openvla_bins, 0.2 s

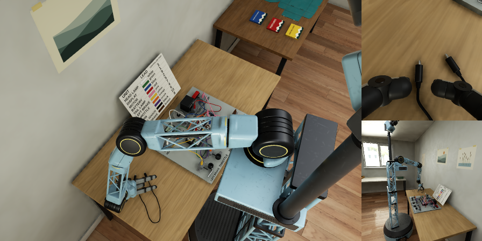R -266 335 1696, 17 -20 97, 99 2 -17, 23, tips 0 -24 158, 30 125 157, 0 22 160, -30 125 157. Base. Camera 1657, 0 -53 -85

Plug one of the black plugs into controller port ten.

128 128 142 128 127 129 38 128 128 128 128 128 128 128 128 128 128 128 128 128 128 128
